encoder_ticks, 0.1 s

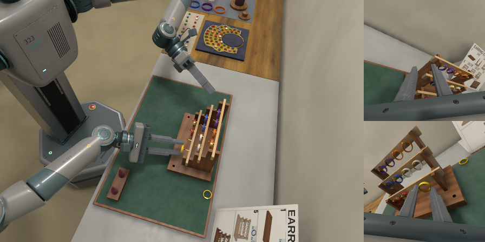R joints 75 44 -94 122 -1 -50 -47, 702 -68 85, 83 47 -28, 14 -68 -72, 30. L joints 93 47 -93 126 27 -67 130, 716 149 186, 88 -22 -42, 15 -71 68, 35. Torso joints 580. Base. Camera 826 -407 828, -19 50 -84, 89 45 7
2901,2546,979,3432,2039,1484,1511,30,3104,2579,987,3477,2352,1290,3526,35,580,0,0,2048

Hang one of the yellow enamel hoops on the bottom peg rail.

2902,2533,982,3405,2044,1494,1511,0,3104,2579,987,3477,2352,1290,3526,35,580,0,0,2048
